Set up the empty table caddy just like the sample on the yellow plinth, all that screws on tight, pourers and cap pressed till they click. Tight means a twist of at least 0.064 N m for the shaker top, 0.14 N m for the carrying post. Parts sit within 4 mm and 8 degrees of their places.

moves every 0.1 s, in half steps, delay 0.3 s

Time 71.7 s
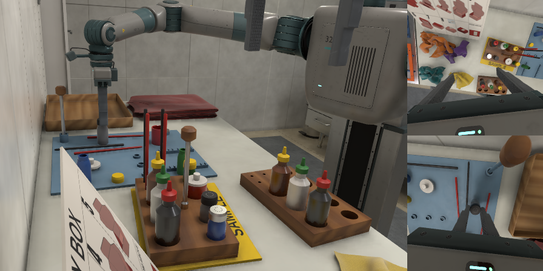C520 R430590518500600500469500595032e475509589 L530515375500600500438500579128e612470368

R502504498500562500500
R502508496500596500500
R502510496500622500500e497500492
R500510496500636500500e495496487
R500510498500640500500
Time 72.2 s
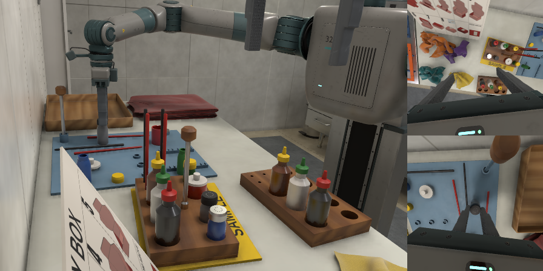C520 R430591518500600500496500600032e475510589 L530515375500600500438500579128e612470368

R498510498500642500500
R498510498500644500500
R498510500500644502500
R498510500500644502500e497498492
R498510502500644502500
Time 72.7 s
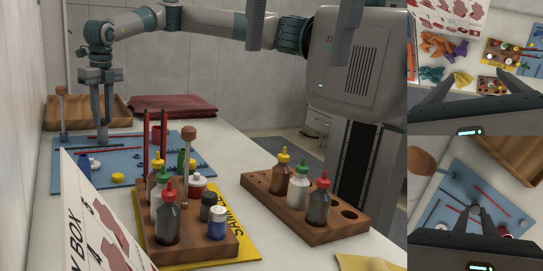C520 R429591517501600500580499560032e474509588 L530515375500600500438500579128e612470368

R498510504500644500500
R498510504500642500500
R498510504502642500500
R497510506502644500500e497500492
R499510506502644500500e497498492
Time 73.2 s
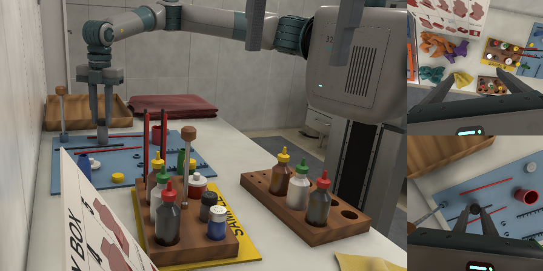C520 R429591517500600500594500465032e474508587 L530515375500600500438500579128e612471368

R501510508500644500500e498494496
R501510508502644500500e498500496
R503510508502644500500e498498496
R503510506502644500500
R503510506502644500500
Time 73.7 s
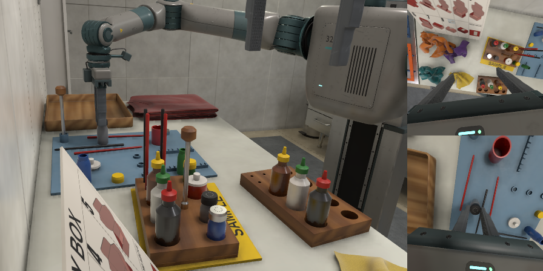C520 R428591517500600499522499402032e475507588 L530515375500600500438500579128e612470368

R505510507500642500500
R505510507500642498500
R505510505500630498500e500498498
R505510505500608498500
R506510503502576498500
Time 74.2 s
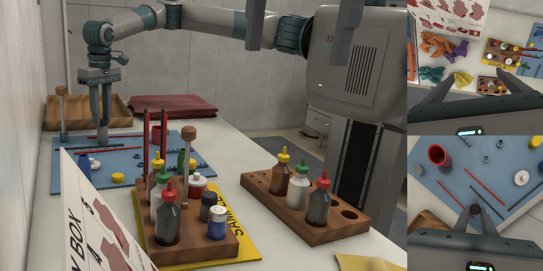C520 R428591518499600499430499429032e475507588 L530515375500600500438500579128e612470368

R505510505502544498500
hold
hold
hold
hold
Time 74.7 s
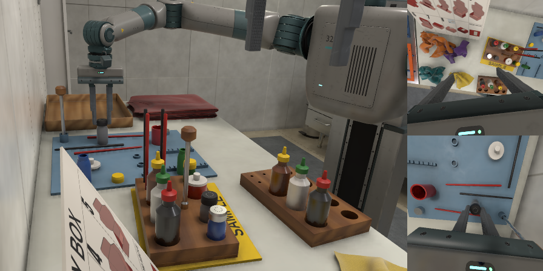C520 R428591518500600499404500472032e475506588 L530515375500600500438500579128e612470368

R503492504
R506472503
R510444499502496500500
R522420488500488500500
R547420475500468500500
R573434458500446500500
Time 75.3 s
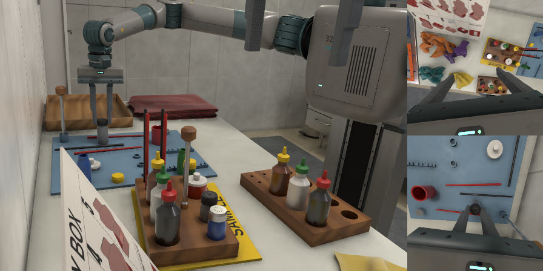C520 R429590519500600500404500473032e475505589 L530515375500600500438500579128e612470368

R602448440500424500500e498474484
R622456426500408500500e495472473
R637458420500400498500e492468463
R641458418500396498500
R643458416500394498500
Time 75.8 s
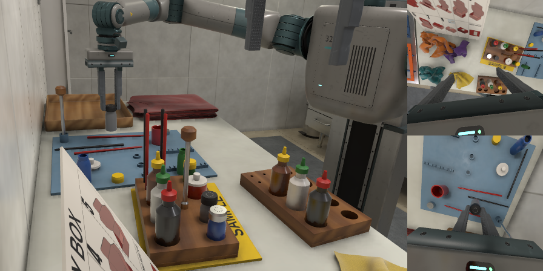C520 R441576511499600500417500444032e476500588 L530515375500600500438500579128e612470368

R643458418500394498500 L504500502500500500460
R643460416500394498500 L506510515505496495460
R643460416500394498500e487466410 L512524534512490487460e479504508
R645462417500394498500e490464398 L522548569525478473465e464508512
R643462416500392498500e493462388 L530568600537470460500e453526508
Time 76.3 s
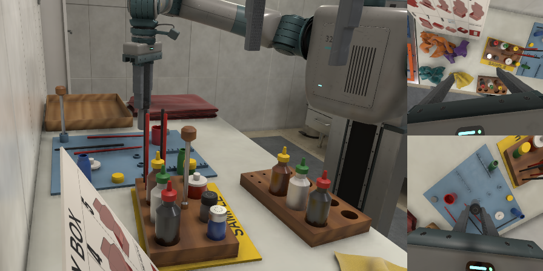C520 R468568495499600500476500403032e474494578 L530515375500600500438500578107e612470368

R643462416500392498500e496464379 L535582627550462454500e446554500
R643464414498392498500e501466371 L535590641558458451500e451578488
R645464415498394498500 L535592647564456451500e464596478
R645464415500394498500 L532590651568456454500
R645464415500394498500 L530588653571456458500
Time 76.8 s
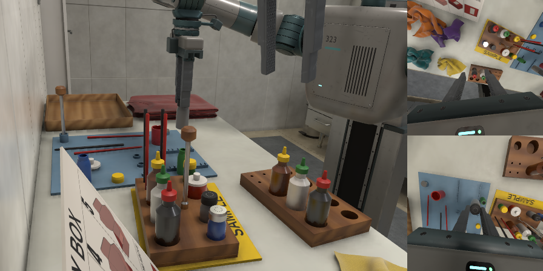C520 R497561478499600501549501413032e472486555 L534527392520595524425499566057e605477369

R643464416500394498500 L528584652575456463500
R641466418500396498500 L525580646574456469500
R632468423500404498500e545486362 L520574635572458472500
R608474440500422498500e541490390 L515558609559464481500
R577480459498444498500 L509540578544474487500
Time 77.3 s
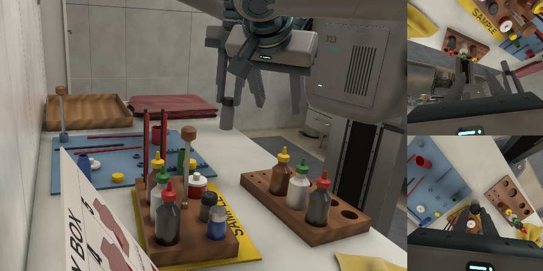C520 R525554460499600500595501470032e478480525 L540546422531564571409499540057e605501361

R543488477498468498500 L504520547527484493500
hold
hold
R502498502 L499500506
hold
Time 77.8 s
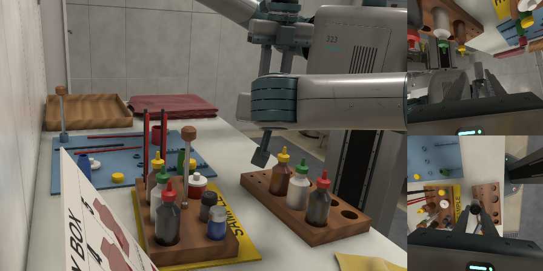C520 R543549449500600500599500515032e484478509 L543556439521533592402500522057e610520357

hold
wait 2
R499498506 L500498504
hold
L500498504
hold
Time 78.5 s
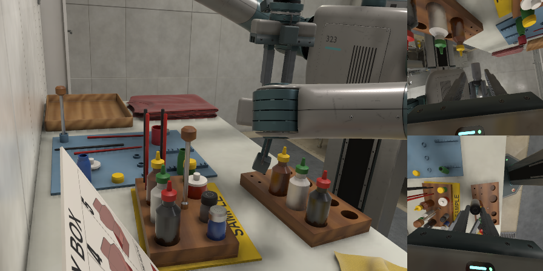C520 R544549449500600500599500516032e484478509 L542556440520531593402500521057e611520357

hold
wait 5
L502504518
L504508537
L505514557
L508516567
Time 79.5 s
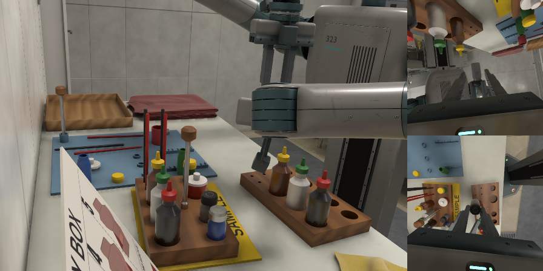C520 R543549450500600500599500516032e484478510 L542556441520531593402500521057e610520357

L510518568
L511516558
L509510539
L506504521500498500473
hold
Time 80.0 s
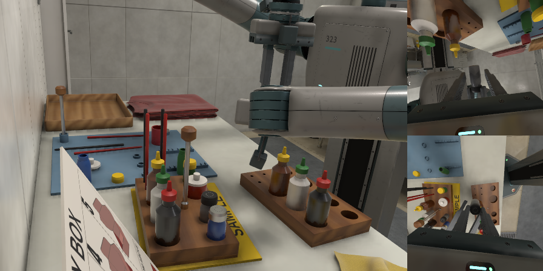C520 R543549450500600500599500516032e484478510 L543560453520531593402500521057e608523359

hold
hold
R500498502500502500500
R500500502500512500500
R500500502500526500500
R500498502500550500500
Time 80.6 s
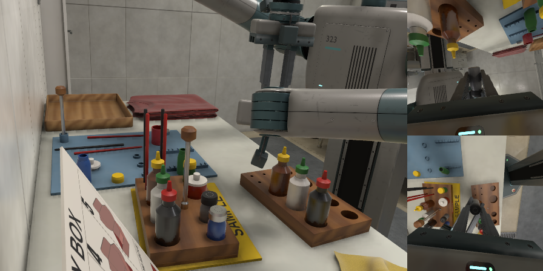C520 R543549450500600500599500516032e484478510 L544560455519531593402500520033e608524359

R500498502500572500500
R500498502500586500500
R500498504500590502500
R500498502500576502500e509472507
R500498502500560502500
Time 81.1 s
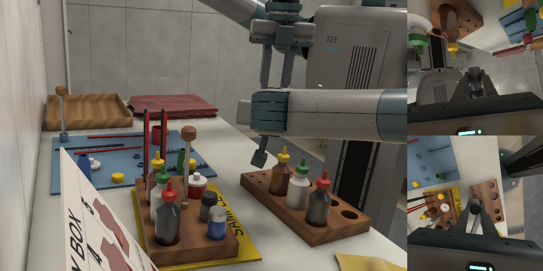C520 R543549450500600500599500487032e485475511 L544560455520531593402500521033e608524359

R500498502500536500500
R502498502500520500500
hold
hold
R502498502 L500500502498500500500
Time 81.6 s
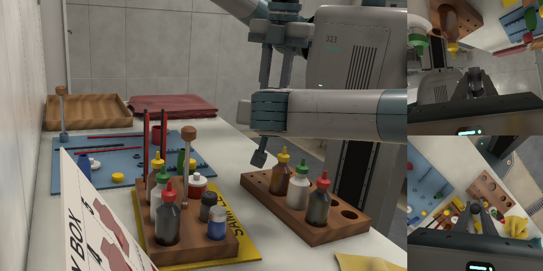C520 R543549450500600500585500447032e486471512 L544560455520531593402500521034e608524359

hold
hold
hold
L500498502498498500524
hold
L502498502
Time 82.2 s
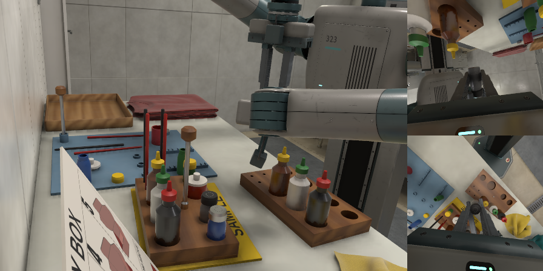C520 R543550450500600500583500445032e486471512 L544560455520531593402500521033e607524359

L502500502500500500500
L500498496
L498494486
L494486467
L490478446e506488497
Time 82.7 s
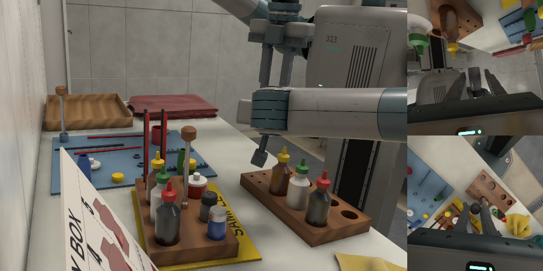C520 R543549450500600500583500444032e486471512 L544560455519532593402500520057e608524359

L487476438e506486497
L489478444e502486498
L494482453494500501500
L497484457486500502500
R510498499 L499478441467500506500
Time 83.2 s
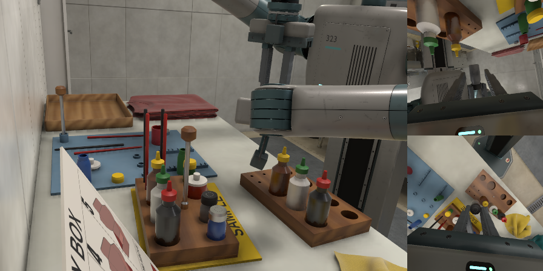C520 R543549450500600500583500444032e486471512 L542557445519532593402500520057e609521358

R525498493 L498470413444500511500
R553500478500498500500 L498458381426500515500e520360504
R587502462 L499452357411500520500e527346511
R608514453500496500500 L499446343405500521500e530342522
R613532451 L498440335401500520500
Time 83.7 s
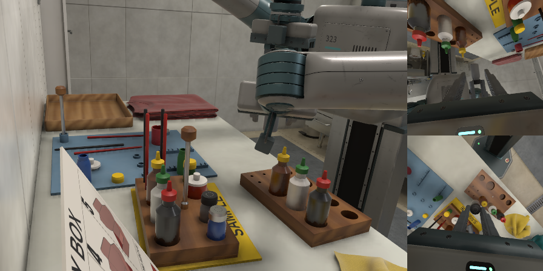C520 R546550448500600500583500445032e488470509 L541552430517555582402500520057e613507357

R608560455498498500500 L496436332401500520500
R600588458 L495434338403500519500
R595610461498498500500 L495440360415500516500e524404533
R589620464 L495452393434500512500
R572610472 L496468431457500509500
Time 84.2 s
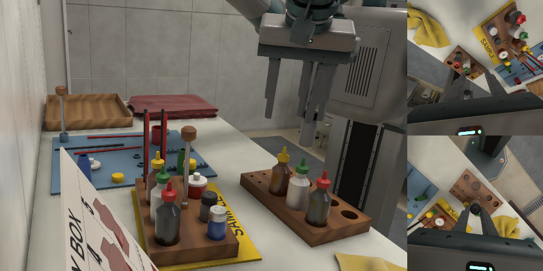C520 R567558438499600501584501446032e502472487 L540541397506595530402499520057e620478362

R549590482 L498484466
R525560491 L499492488
R510532499
hold
hold
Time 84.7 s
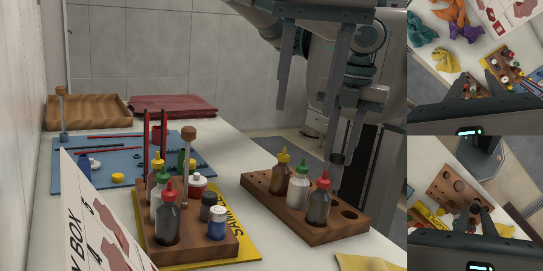C520 R581579432499600501585501447032e511483472 L540535382499600501402499520057e623469365

hold
hold
hold
hold
hold
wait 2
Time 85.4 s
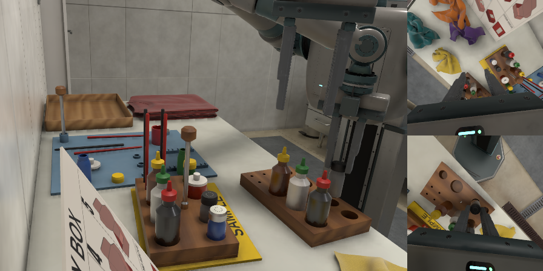C520 R581580433500600500585500447032e512484471 L540535382499600500402499520057e624468365

R498504498
R499512494
R499520494
R500522496
R500526500
R502526502
R502528502
R502528502
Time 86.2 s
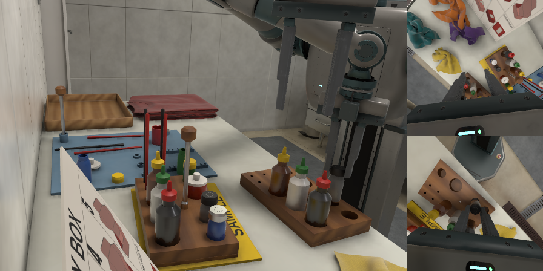C520 R581584431500600500585500447032e512487470 L540535382499600500402499520057e623468365

R500534500e499520494
R500538498e499522494
R500518498e498510498
Re498504500
R502500502
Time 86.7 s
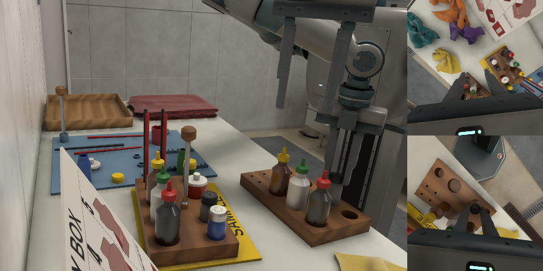C520 R581590432500600501585501447032e512490468 L540535382499600500402499520057e623469365

hold
hold
hold
R502500502498500498514
R502500502498500498512
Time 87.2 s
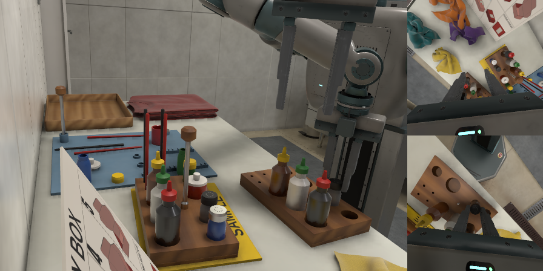C520 R581591431499600501585501447032e513490468 L540535382499600500402499520057e623468365

hold
hold
R500488504
R500474504
R493450507
R486424514
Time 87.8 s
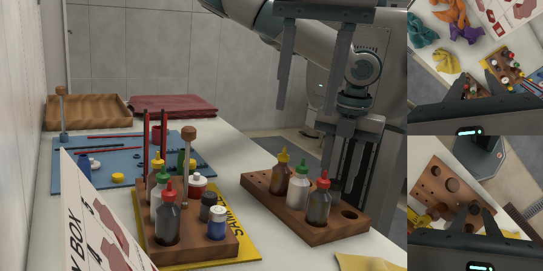C520 R581591431500600500585500447044e512491468 L540535382499600500402499520057e624468365

R466406532
R439400553
R416414577500500500521
R399436591
R387464601e408478630
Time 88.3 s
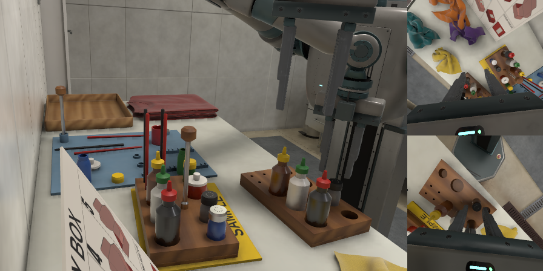C520 R577579434500600500585500447044e507482476 L540535382499600500402499520057e623468365

R380488607
R378506610
R378514610
R378520612e420528660
R376520610e432532667
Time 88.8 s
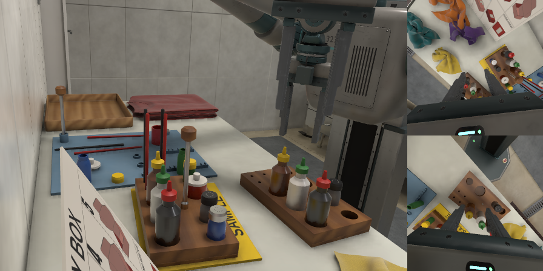C520 R556569452501600499585499447065e488477503 L540535382499600500402499520057e624469365

R376520610e443536676
R378520610e456540682
R378520610e470544684
R378520610e484546685
R378520608e496550683
